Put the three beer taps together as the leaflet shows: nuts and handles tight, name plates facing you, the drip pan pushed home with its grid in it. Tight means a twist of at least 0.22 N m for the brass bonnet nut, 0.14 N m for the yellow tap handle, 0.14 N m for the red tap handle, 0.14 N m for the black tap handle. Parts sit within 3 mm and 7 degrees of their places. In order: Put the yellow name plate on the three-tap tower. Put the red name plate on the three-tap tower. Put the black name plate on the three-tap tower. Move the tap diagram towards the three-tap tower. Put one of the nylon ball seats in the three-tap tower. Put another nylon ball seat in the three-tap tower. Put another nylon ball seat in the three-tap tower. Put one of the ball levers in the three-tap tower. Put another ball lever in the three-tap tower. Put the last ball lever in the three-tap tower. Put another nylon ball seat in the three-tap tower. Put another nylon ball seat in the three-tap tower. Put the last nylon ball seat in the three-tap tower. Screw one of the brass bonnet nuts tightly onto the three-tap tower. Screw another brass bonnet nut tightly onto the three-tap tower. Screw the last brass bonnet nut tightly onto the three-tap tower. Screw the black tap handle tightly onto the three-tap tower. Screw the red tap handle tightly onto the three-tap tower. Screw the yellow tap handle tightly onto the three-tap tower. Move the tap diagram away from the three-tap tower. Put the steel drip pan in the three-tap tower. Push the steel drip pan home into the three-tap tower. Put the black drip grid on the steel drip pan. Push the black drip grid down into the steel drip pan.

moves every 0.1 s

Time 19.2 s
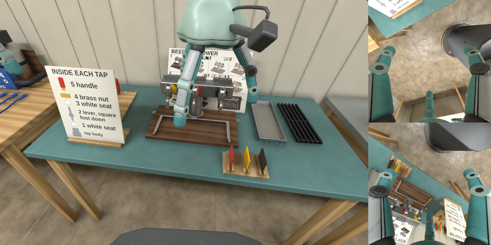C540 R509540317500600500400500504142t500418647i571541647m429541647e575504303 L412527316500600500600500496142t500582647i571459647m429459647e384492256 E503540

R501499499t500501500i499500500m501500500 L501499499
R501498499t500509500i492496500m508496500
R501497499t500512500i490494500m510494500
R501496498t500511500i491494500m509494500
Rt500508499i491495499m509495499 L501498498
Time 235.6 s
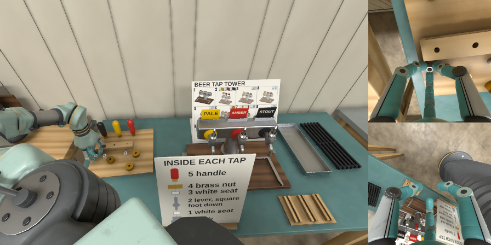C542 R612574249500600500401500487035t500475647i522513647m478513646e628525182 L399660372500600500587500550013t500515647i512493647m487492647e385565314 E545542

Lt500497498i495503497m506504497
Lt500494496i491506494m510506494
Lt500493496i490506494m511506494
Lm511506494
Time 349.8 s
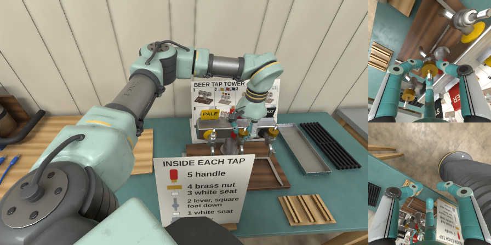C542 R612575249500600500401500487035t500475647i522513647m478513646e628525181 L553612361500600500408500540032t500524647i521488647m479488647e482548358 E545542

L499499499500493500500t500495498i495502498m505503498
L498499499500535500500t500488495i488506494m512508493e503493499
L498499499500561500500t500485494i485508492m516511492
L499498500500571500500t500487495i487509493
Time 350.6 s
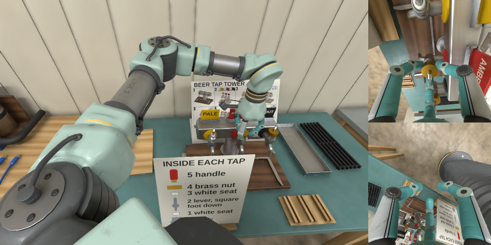C542 R612575249500600500401500487035t500475647i522513647m478513646e628525181 L553613361500600500465500594028t500522647i519489646m481489646e482544358 E545542

L499498499500575500500
L499498499500575500500
L499498499500576500500
L499498499500576500500
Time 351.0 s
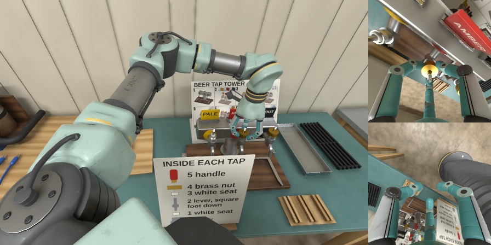C542 R611575249500600500401500487035t500475647i522513647m478513646e628525181 L553613361500600500535500594028t500522646i519489646m481489646e483542357 E545542

L499498499500576500500
L499498499500575500500
L499498499500575500500
L499498499500575500500
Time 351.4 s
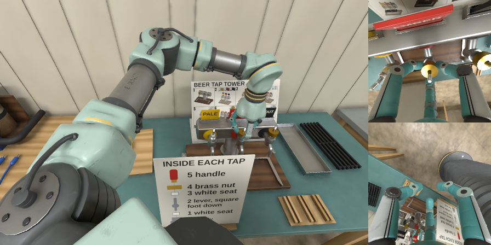C542 R611575249500600500401500487035t500475647i522513647m478513646e628525181 L553613361500600500596500529028t500522646i519489646m481489646e483539357 E545542

L499498499500575500500
L499498499500575500500
L499498499500576500500
L499498499500576500500
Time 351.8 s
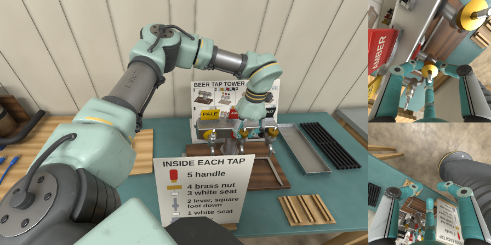C542 R611575249500600500401500487035t500475647i522513647m478513646e628525181 L553613361500600500586500450028t500522646i519489646m481488646e484537357 E545542

L499498499500576500500
L499498499500563500500t500486494i485512491m518511491
L498497499500541500500t500489496i488511493m515508493
Lt500487495i487513492m518509492
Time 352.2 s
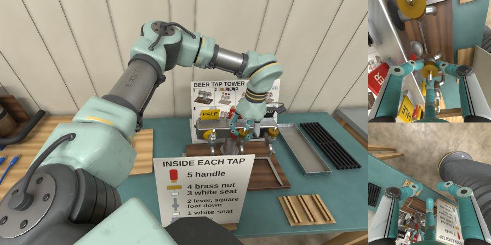C542 R611575249500600500401500487035t500475647i522513647m478513646e628525181 L553613361500600500533500406028t500522646i518487646m480491646e484536356 E545542

Lt500485494i485515490m521508490
Lt500483493i484517489m523509489
Lm523508489
L499498498501502500500
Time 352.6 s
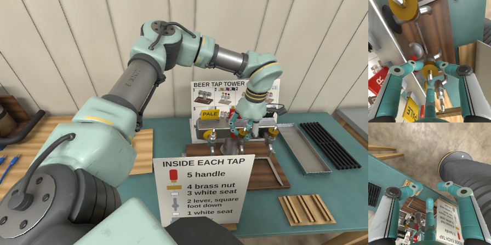C542 R611575249500600500401500487035t500475647i522513647m478513646e627525180 L553613361500600499527499404028t500522647i518488646m480491646e484536356 E545542

L499498498501509500500i484518489
L499498499501515500500
L499498499500515500500
Li484518488m523507488
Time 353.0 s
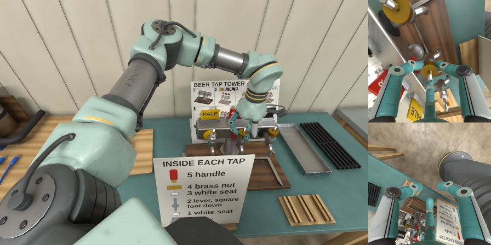C542 R611575249500600500401500487035t500475647i522513647m478513646e627525180 L553613361500600500517500401028t500522647i518488646m480491646e484535356 E545542

hold
hold
hold
Lt499483492i485519488m524506488
hold
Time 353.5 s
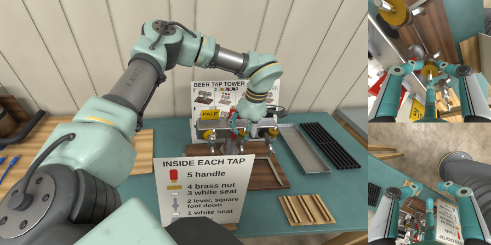C542 R611575249500600500401500487035t500475647i522513647m478513646e628525181 L553613361499600500514500401028t500522647i518488646m480491646e485535356 E545542

L499497499
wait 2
Lt500492497i491509495m512503495
Lt500499500i499500500m501500500
Lt500502500i501499500m499499500
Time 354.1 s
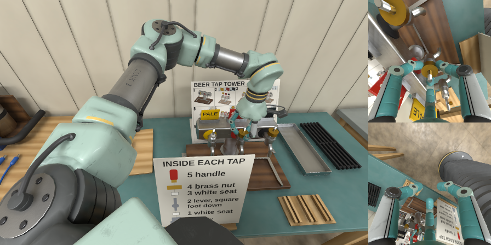C542 R611575249500600500401500487035t500475647i522513647m478513646e628525181 L553613361499600500513500401030t500523647i519487647m479490647e485535356 E545542

Lt500503500i503499500m498499500
L498498499t500504499i503499499m498498499
Lt500505500i505498500m496497500
Lt500504500m497496500
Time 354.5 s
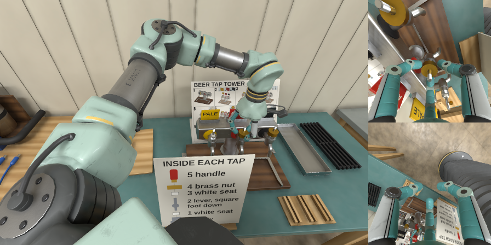C542 R612575249500600500401500487035t500475647i522513647m478513646e628525181 L553613361500600500513500401039t500528647i523485646m476488647e485535356 E545542

Li504499500m498497500
Li502500500
hold
L499492499
L499480499
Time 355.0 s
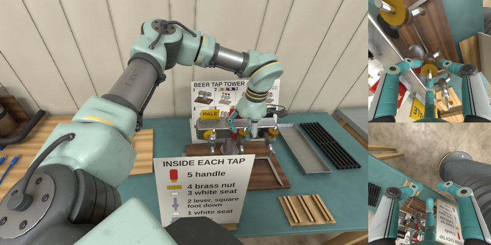C542 R612575249500600500401500487035t500475647i522513647m478513646e628525181 L553612361499600500513500401043t500529647i525485646m474485647e484535356 E545542

L498467499t500502500i502499500m498499500
L496459499500499499500
L487459499500494499500
L472465500500487500500
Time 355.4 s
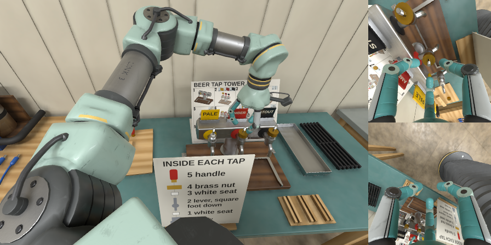C542 R611575249500600500401500487035t500475647i522513647m478513646e628525181 L552602361500600500514500401046t500531647i527484647m473485647e482529355 E545542

L455475501500479500500
L441487502500473500500
L432497503500469500500
L428504503500467500500e434505501
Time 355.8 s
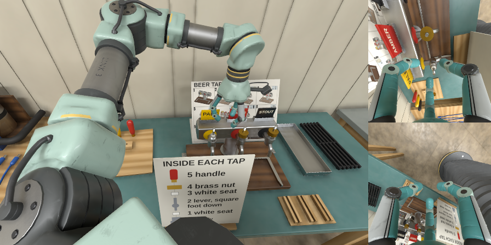C542 R612575249500600500401500487035t500475647i522513647m478513646e628525181 L533596362501600500543500410047t500531647i527484647m473484647e466526356 E545542

L427509503500466501500e433512499
L428513501499466501500e434516496
L428515501499466501500e434521493
L429517501500466500500
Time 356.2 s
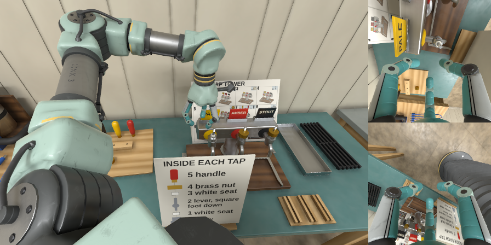C542 R612575249500600500401500487035t500475647i522513647m478513646e628525181 L511601362500600500573500432047t500531647i527484647m473484647e444531355 E545542

L429519501500466500500
L430521501500467500500e435536481
L430521501500467501500e437540477
L431522502500467501500e441541473
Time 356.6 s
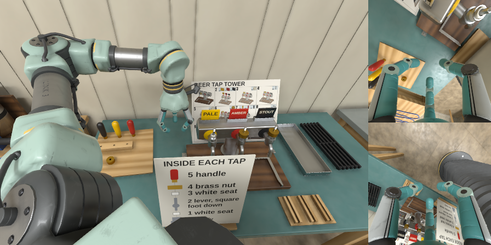C542 R612575249500600500401500487035t500475647i522513647m478513646e628526181 L489607363501600500593499462047t500531647i527484647m473484647e422541349 E545542

L431523502500466501500
L431524501500466501500
L432525501500466501500
L432526501500466501500
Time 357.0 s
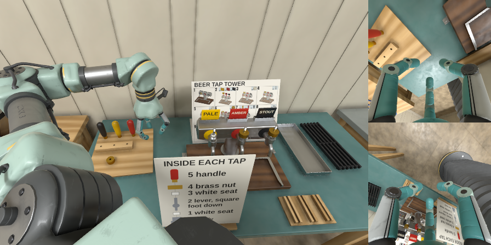C542 R612575249500600500401500487035t500475647i522513647m478513646e628525181 L467615364500600500600500499047t500531647i527484647m473484647e404555338 E545542

L433527501500466500500
L433528501500466500500e465537455
L433529501500467501500
L434530501500467501500
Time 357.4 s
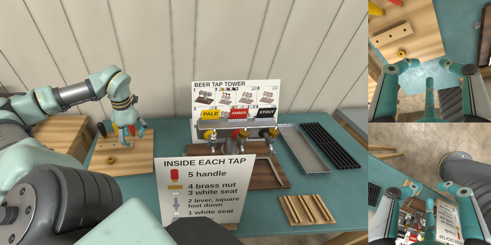C542 R612575249500600500401500487035t500475647i522513647m478513646e628525181 L446624365501600500594500535047t500531647i527484647m473484647e392566323 E545542

L435532501500467501500
L436534501500466501500
L440537500500469501500
L445540500501473501500
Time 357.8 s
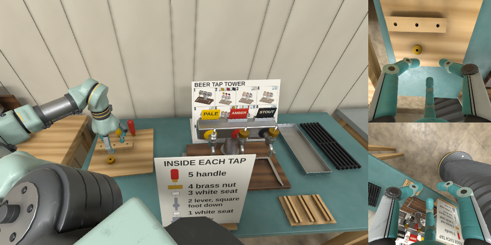C542 R612575249500600500401500487035t500475647i522513647m478513646e629525181 L427636366500600499575500566047t500531647i527484647m473484647e386574310 E545542

L457540500501481501500
L472537500501489500500
L486528500
L495516499
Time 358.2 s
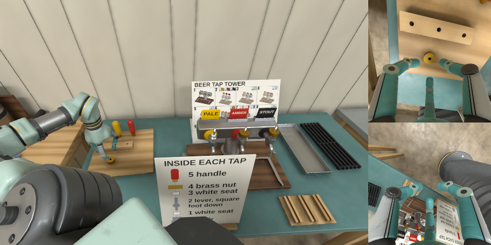C542 R612575249500600500401500487035t500475647i522513647m478513646e629525181 L418647366500600500566500575047t500531647i527484647m473484647e384579304 E545542

hold
hold
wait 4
L501499499
hold
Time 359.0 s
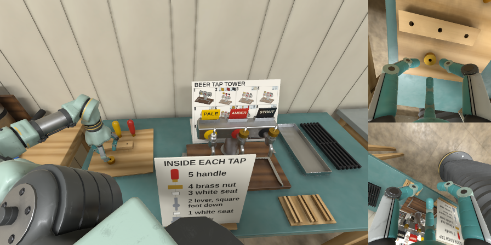C542 R612575249500600500401500487035t500475647i522513647m478513646e629525181 L417648366500600500566500575047t500531647i527484647m473484647e384579304 E545542

hold
hold
L500507499
L501516499
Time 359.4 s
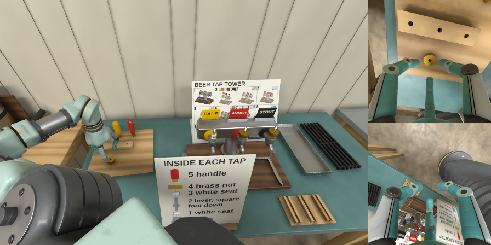C542 R612575249500600500401500487035t500475647i522513647m478513646e629525181 L418650366500600500566500575047t500531647i527484647m473484647e384580304 E545542

L500523499
L500525499t500495500i497502500m504502500e506513503
L500523499i496503500e506515501
L500520498t500494500m504502500e505513501
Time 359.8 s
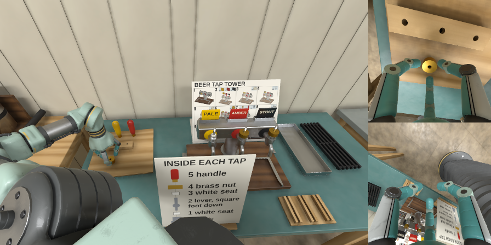C542 R612575249500600500401500487035t500475647i522513647m478513646e629525181 L418658366500600500566500575040t500527647i525486647m475486647e386583305 E545542

L500514498t500494500i496503500m504502500
Lt500495500i496502500m504502500
Lt500494500i496502500m504502500
Lt500500499i498501500m504503500
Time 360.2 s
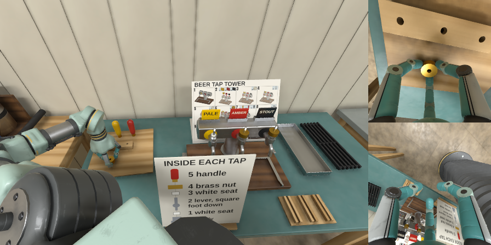C542 R612575249500600500401500487035t500475647i522513647m478513646e628525181 L418660366500600500566500575032t500523647i522487647m480488647e386585305 E545542

Lt500501499i500500499m504503500
Lt500495498i495503498m504502498
Lt500491497i491505496m507504496
Li492505497m506503497
hold
Lt500493498
L501491499500499500500m506504497
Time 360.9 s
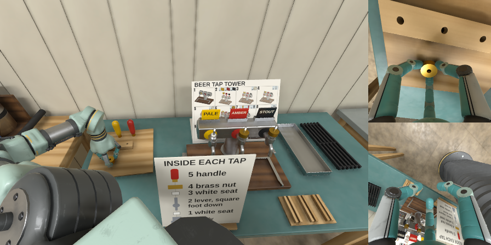C542 R612575249500600500401500487035t500475647i522513647m478513646e628525181 L418661366500600500566500575030t500522647i521488646m480488646e386585305 E545542

L503478499500498500500
L513463499500491500500
L527453498500480500500e499478513
L541448496500469500500e502472521
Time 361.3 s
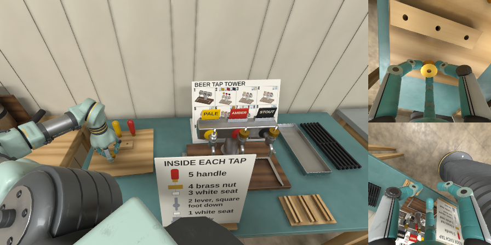C542 R612575249500600500401500487035t500475647i522513647m478513646e629525181 L423650366500600500556500583030t500522647i521488646m480488646e386581306 E545542

L551448496500462501500t500492497i492507497m508505497e506466530
L556450495500459500500t500491496i491507496m509506496e511464536
L559452495500458500500i490508496e516464540
L561454494499458500500
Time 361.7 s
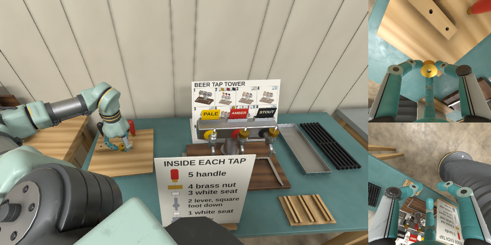C542 R612575249500600500401500487035t500475647i522513647m478513646e629526181 L437637365500600501522499598029t500521647i521488646m481488646e388571315 E545542

L562455494499458500500
L562456493499458500500
L563457494500458500500
L563458494500458500500
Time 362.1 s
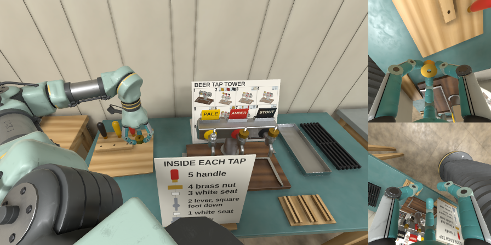C542 R612575249500600500401500487035t500475647i522513647m478513646e628525181 L460622364499600500471500596029t500521647i521488646m481488646e396562329 E545542

L564458494500458499500
L564459494500457499500
L565459494500457499500
L565460494500457500500
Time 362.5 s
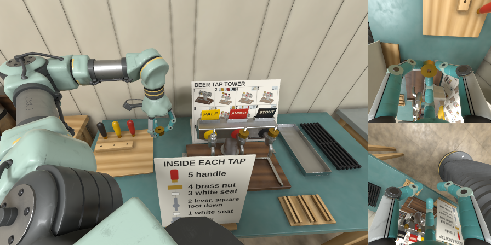C542 R612575249500600500401500487035t500475647i522513647m478513646e628525181 L480609362500600500431500573029t500521647i521488646m481488646e410550342 E545542

L565461494500458500500
L566462493500458500500
L567463494500458499500
L567464493500458499500
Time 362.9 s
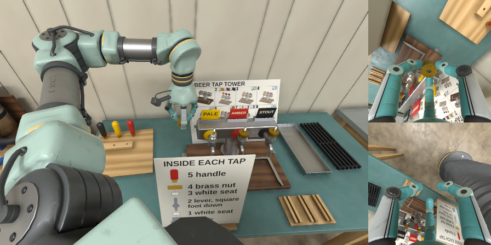C542 R612575249500600500401500487035t500475647i522513647m478513646e628525181 L498599361499600500408499540029t500521647i521488647m481488646e428539351 E545542

L568465494500458499500
L564470494500463499500
L557477494500472499500
L542489495500482499500
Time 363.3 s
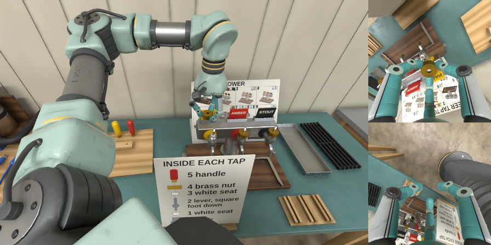C542 R612575249500600500401500487035t500475647i522513647m478513646e628525181 L520589360500600500400500497029t500521647i521488647m481488646e448532356 E545542

L526503497
L512511498i490508495m508507496
hold
hold
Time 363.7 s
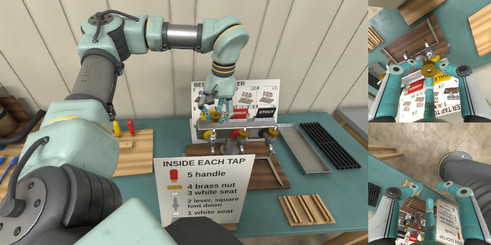C542 R612575249500600500401500487035t500475647i522513647m478513646e628525181 L525592359500600500400500492029t500522647i520488646m480489646e454532357 E545542

hold
hold
L499499499
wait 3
L498499499
hold
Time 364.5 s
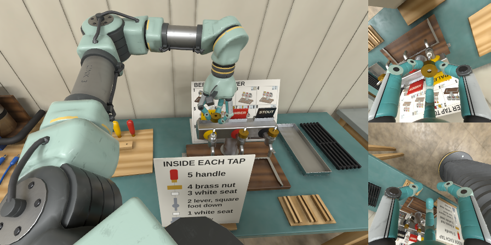C542 R612575249500600500401500487035t500475647i522513647m478513646e628525181 L525592359500600500400500492029t500522647i520488646m480489646e454533357 E545542

hold
L499499499
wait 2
L500509499
L500518499
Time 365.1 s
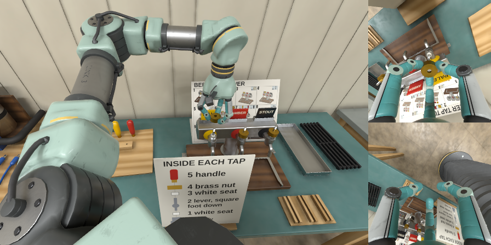C542 R612575249500600500401500487035t500475647i522513647m478513646e628525181 L525593359500600500400500492029t500522647i520488646m480489646e454533357 E545542

L500525499
L500525499
L500522499
L499519499
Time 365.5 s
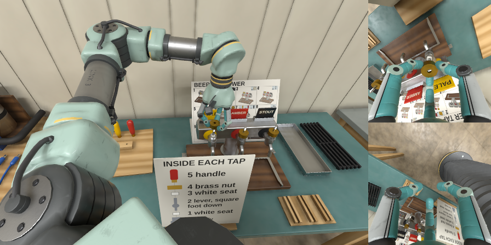C542 R612575249500600500401500487035t500475647i522513647m478513646e628525181 L525600359500600500400500492029t500522647i520488646m480489646e454537358 E545542

L499516499
L499513499
L499509499
hold
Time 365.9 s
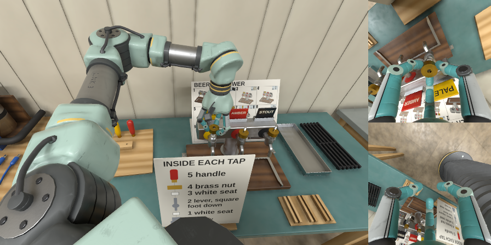C542 R612575249500600500401500487035t500475647i522513647m478513646e628525181 L525606359500600500400500492029t500522647i520488646m480489646e455540359 E545542

hold
hold
hold
L500504499i491509495m509505496
L500510499
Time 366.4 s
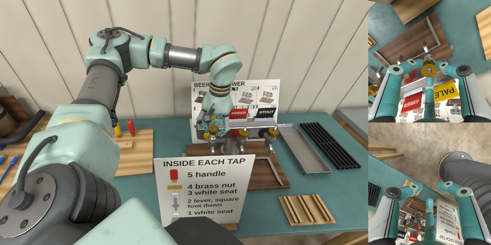C542 R612575249500600500401500487035t500475647i522513647m478513646e628525181 L525607359500600500400500492029t500522647i520489646m480489646e454540359 E545542

L500514499
L499514499500504500500
L499510499500523500500e505499500
L499505499500546500500
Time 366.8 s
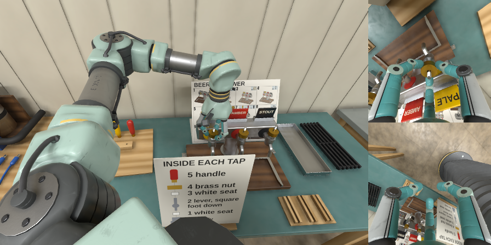C542 R612575249500600500401500487035t500475647i522513647m478513646e628525181 L525611359500600500400500497029t500522647i521489646m481488646e455542359 E545542

L500501499500564500500i491507496m508507497
L499499498500573500500
L499499498500575500500
L499499498500576500500
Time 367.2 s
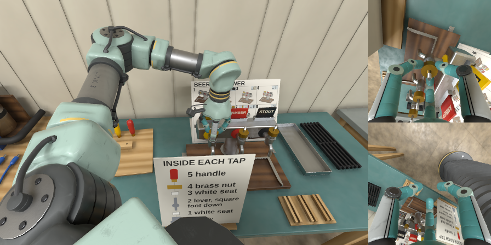C542 R612574249500600500401500487035t500475647i522513647m478513646e628525181 L525611359500600500430500572029t500522646i520490646m479490646e456539359 E545542

L499499499500577500500m511505495
L499499499500577500500e505490499
L499499499500577500500
L499498498500576500500
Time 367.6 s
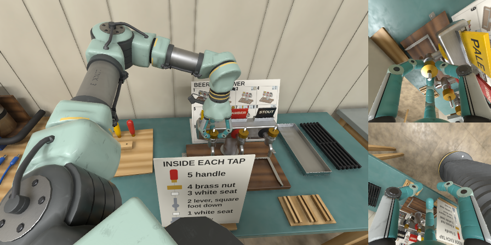C542 R612575249500600500401500487035t500475647i522513647m478513646e628525181 L525612359500600500506500600029t500522646i520490646m479490646e456537358 E545542

L499498498500576500500
L499499498500577500500
L499498498500577500500i491505496
L498498498500577500500e506491498
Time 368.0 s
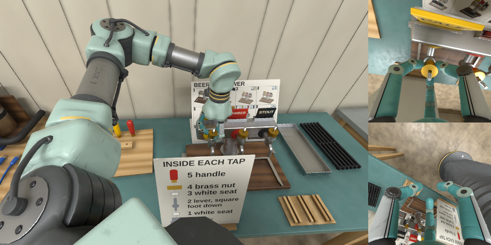C542 R612575249500600500401500487035t500475647i522513647m478513646e628526181 L525612359500600500578500562029t500522647i520490646m479490646e457535358 E545542

L498498499500577500500
L498498498500577500500
L498498499500577500500
L498498499500576500500
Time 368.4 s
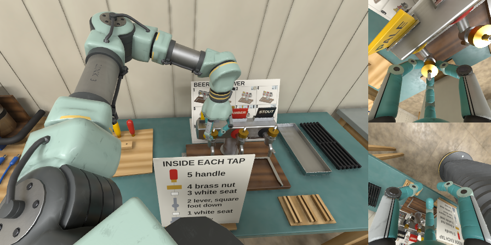C542 R611575249500600500401500487035t500475647i522513647m478513646e627525181 L525612359500600500599500484029t500522647i520490646m480490646e457532357 E545542

L498498499500576500500
L498498499500576500500
L498498499501577500500
L498498499500577500500e503499500
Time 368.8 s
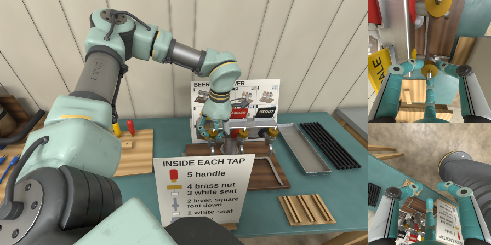C542 R611575249500600500401500487035t500475647i522513647m478513646e627525181 L525612359500600500555500416029t500522647i521490646m480490646e458530357 E545542

L498498499500577500500
L498498499500577500500i490504496m510504496
L498498500500577499500
L499498500500577499500
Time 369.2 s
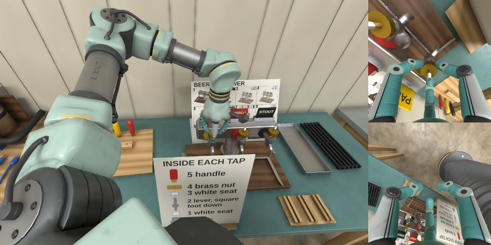C542 R612575249500600500401500487035t500475647i522513647m478513646e628525181 L525612359500600500475500403029t500521646i521489646m480489646e458530357 E545542

L499498500500576500500
L499498500500573500500
L499498500500553500500
L499498500500531500500
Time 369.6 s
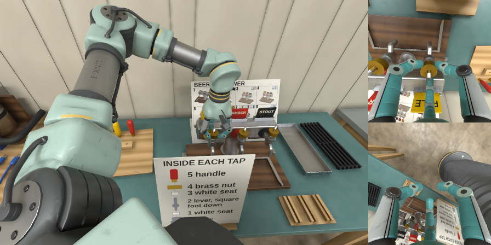C542 R612575249500600500401500487035t500475647i522513647m478513646e628525181 L525612359500600500417499444029t500521646i521489646m480489646e459529357 E545542

hold
hold
hold
Li489505495
L499498499500502499500t500496499i494502498m505503498
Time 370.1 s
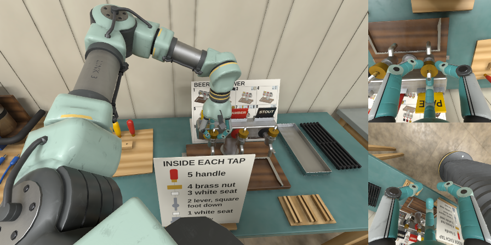C542 R612575249500600500401500487035t500475647i522513647m478513646e628525181 L525612359500600500414499449029t500521646i521489646m480489646e459529357 E545542

L500498499500505499500t500499500i500500501m501500500
L500498500500493500500t500502500i501499500m499499500
L500498500500470500500t500503500i503499500m498498500
L500499499500447500500t500504499i503498499m497498499
